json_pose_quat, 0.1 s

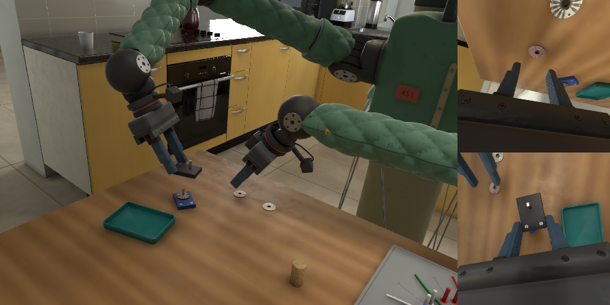R 802 -386 101, -12 49 -87, 97 26 1, 40. L 681 -291 48, 4 -55 -84, 100 7 0, 44. Camera 1317 59 455, -77 -47 -43, -55 83 6
{"right": {"position": [0.802, -0.386, 0.101], "rotation": [0.203, -0.589, -0.766, -0.161], "gripper": 0.040}, "left": {"position": [0.681, -0.291, 0.048], "rotation": [0.210, 0.653, 0.701, -0.193], "gripper": 0.044}}

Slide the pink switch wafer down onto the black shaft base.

{"right": {"rotation": [0.204, -0.589, -0.765, -0.161], "gripper": 0.030}, "left": {"position": [0.682, -0.291, 0.032]}}
